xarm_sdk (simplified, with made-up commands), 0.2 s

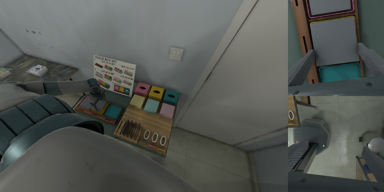R 351 -329 551, 0 0 -100, 0 -100 0, 128. L 335 590 66, -3 16 -99, 98 19 0, 103. Base. Camera 116 39 838, 50 30 -81, 52 -86 0
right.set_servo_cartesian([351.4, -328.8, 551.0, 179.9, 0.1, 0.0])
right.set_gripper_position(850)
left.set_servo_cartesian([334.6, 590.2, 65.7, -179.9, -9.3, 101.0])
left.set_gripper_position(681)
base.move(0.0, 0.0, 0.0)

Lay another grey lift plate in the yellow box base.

right.set_servo_cartesian([351.7, -328.7, 550.9, 179.9, 0.1, 0.0])
left.set_servo_cartesian([334.2, 590.9, 54.7, -179.9, -9.3, 101.0])
left.set_gripper_position(595)
base.move(0.0, 0.1, 0.0)
